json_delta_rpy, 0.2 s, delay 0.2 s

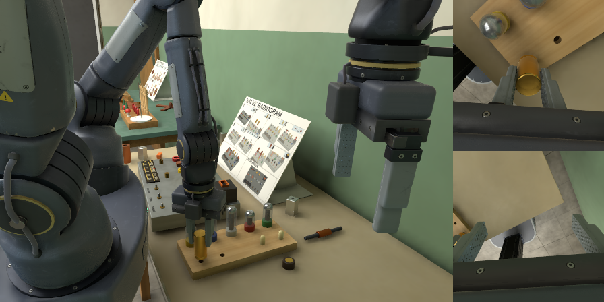R 421 -339 373, 0 1 -100, -21 -98 -1, 110. L 293 11 84, 1 0 -100, 87 -49 0, 29. Base. Camera 204 -620 538, 21 91 -35, 97 -22 1

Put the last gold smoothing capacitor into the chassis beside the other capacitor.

{"left": {"position": {"x": 9.3, "y": 37.6, "z": 38.1}, "rotation": {"roll": 0.0, "pitch": 0.1, "yaw": 15.4}, "grip": 0.21}}
